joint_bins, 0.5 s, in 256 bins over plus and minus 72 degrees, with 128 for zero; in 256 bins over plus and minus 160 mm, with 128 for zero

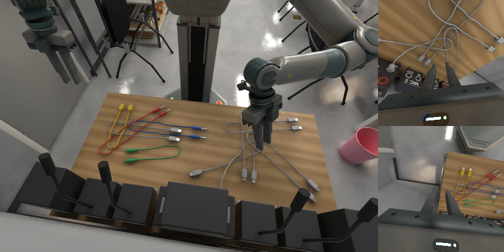R joints 105 74 -106 126 -95 80 -128, 497 -402 204, 17 0 -99, 0 100 0, 30. L joints 67 45 -77 115 50 -103 110, 612 296 108, 29 30 -91, -72 69 0, 30. Torso joints 757. Base. Camera 933 81 693, -52 -7 -85, -13 99 0

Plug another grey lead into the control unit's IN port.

128 128 128 128 128 128 128 61 137 141 115 131 148 123 181 59 128 128 128 128
